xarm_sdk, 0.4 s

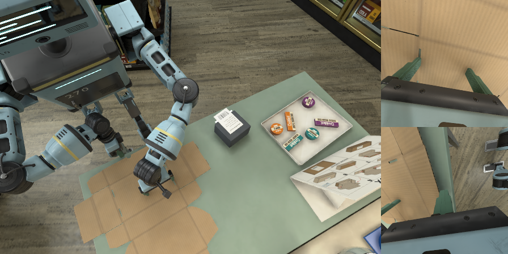R 350 -22 813, 28 0 -96, -96 -2 -28, 0. L 558 71 795, 1 0 -100, 2 -100 0, 110. Base. Camera 833 140 1703, -44 17 -88, 48 88 -7
right.set_servo_cartesian([349.7, -22.1, 813.5, -163.9, -0.3, -89.1])
right.set_gripper_position(0)
left.set_servo_cartesian([558.0, 71.1, 794.8, -179.9, -0.4, 1.3])
left.set_gripper_position(847)
base.move(0.0, 0.0, 0.0)

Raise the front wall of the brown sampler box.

right.set_servo_cartesian([363.7, -21.7, 803.8, -150.1, 0.2, -89.2])
right.set_gripper_position(1)
left.set_servo_cartesian([556.8, 72.1, 777.8, -179.8, -0.1, 1.0])
left.set_gripper_position(850)
base.move(-0.1, 0.1, 0.0)
